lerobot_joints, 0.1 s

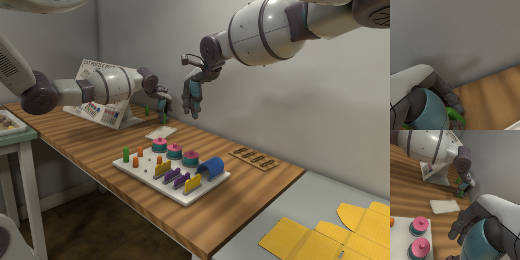R joints 95 59 -108 121 62 -38 24, 562 -140 206, 1 0 -100, 66 75 1, 30, tips 21 33 154, 33 83 155, 9 83 155. L joints 43 15 -27 70 9 -60 27, 856 185 32, 6 1 -100, -99 -9 -6, 9, tips 22 -43 153, 34 -73 154, 9 -70 154. Torso joints 561. Base. Camera -222 -571 473, 83 44 -35, 49 -87 8
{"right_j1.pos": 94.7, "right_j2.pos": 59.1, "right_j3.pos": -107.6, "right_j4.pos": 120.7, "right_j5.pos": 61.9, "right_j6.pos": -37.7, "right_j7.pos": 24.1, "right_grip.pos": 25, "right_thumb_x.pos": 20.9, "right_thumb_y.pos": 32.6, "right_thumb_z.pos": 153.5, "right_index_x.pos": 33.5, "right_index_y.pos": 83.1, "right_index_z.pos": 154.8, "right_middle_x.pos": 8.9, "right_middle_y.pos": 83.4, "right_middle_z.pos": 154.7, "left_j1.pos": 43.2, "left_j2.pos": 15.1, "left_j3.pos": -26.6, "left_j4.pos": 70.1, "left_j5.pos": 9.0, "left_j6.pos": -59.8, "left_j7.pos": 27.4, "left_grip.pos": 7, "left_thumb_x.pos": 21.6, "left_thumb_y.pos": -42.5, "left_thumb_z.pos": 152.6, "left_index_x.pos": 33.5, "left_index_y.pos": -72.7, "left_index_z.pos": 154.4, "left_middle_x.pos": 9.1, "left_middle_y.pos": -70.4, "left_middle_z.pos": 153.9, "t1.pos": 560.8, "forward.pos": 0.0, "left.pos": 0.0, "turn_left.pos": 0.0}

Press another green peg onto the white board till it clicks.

{"right_j1.pos": 94.8, "right_j2.pos": 59.1, "right_j3.pos": -107.6, "right_j4.pos": 120.9, "right_j5.pos": 61.8, "right_j6.pos": -37.8, "right_j7.pos": 24.2, "right_grip.pos": 25, "right_thumb_x.pos": 21.0, "right_thumb_y.pos": 32.6, "right_thumb_z.pos": 153.6, "right_index_x.pos": 33.5, "right_index_y.pos": 83.0, "right_index_z.pos": 154.8, "right_middle_x.pos": 8.9, "right_middle_y.pos": 83.3, "right_middle_z.pos": 154.8, "left_j1.pos": 43.3, "left_j2.pos": 16.2, "left_j3.pos": -27.1, "left_j4.pos": 73.3, "left_j5.pos": 9.7, "left_j6.pos": -62.4, "left_j7.pos": 28.1, "left_grip.pos": 0, "left_thumb_x.pos": 23.3, "left_thumb_y.pos": -60.9, "left_thumb_z.pos": 146.8, "left_index_x.pos": 32.2, "left_index_y.pos": -62.8, "left_index_z.pos": 151.5, "left_middle_x.pos": 8.0, "left_middle_y.pos": -61.8, "left_middle_z.pos": 150.2, "t1.pos": 560.5, "forward.pos": -0.1, "left.pos": 0.0, "turn_left.pos": 0.0}
